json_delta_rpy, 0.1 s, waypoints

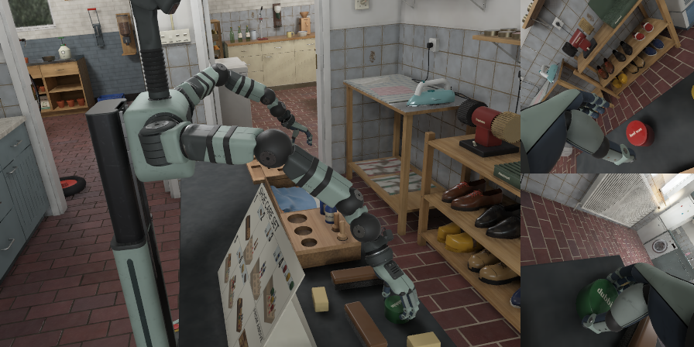R 600 -494 29, -1 0 -100, 50 -86 -1, 53, tips 13 5 105, 17 70 105, 3 71 106, -11 65 102. L 558 494 103, 0 0 -100, -97 -26 0, 72, tips 12 3 104, 18 -82 106, 3 -82 106, -11 -82 103. Base. Camera 251 -1259 728, 6 92 -39, 99 -10 -8

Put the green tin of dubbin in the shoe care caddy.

{"right": {"position": {"x": -0.7, "y": -0.3, "z": 4.2}, "grip": 0.48, "thumb": {"thumb_x": 0.7, "thumb_y": 20.4, "thumb_z": -1.7}, "index": {"index_x": -0.5, "index_y": -12.9, "index_z": -1.0}, "middle": {"middle_x": 0.4, "middle_y": -7.7, "middle_z": -1.0}, "ring": {"ring_x": 0.2, "ring_y": -2.1, "ring_z": -0.6}}, "left": {"position": {"x": -0.1, "y": 0.5, "z": -0.2}, "rotation": {"roll": 0.1, "pitch": -0.2, "yaw": -0.5}, "grip": 0.89, "thumb": {"thumb_x": 0.1, "thumb_y": -1.1, "thumb_z": 0.0}, "index": {"index_x": -0.1, "index_y": -0.1, "index_z": 0.0}, "middle": {"middle_x": 0.1, "middle_y": 0.8, "middle_z": 0.0}, "ring": {"ring_x": 0.0, "ring_y": -0.2, "ring_z": 0.0}}, "base": {"forward": -0.4, "left": -0.4, "turn_left": 0.0}}
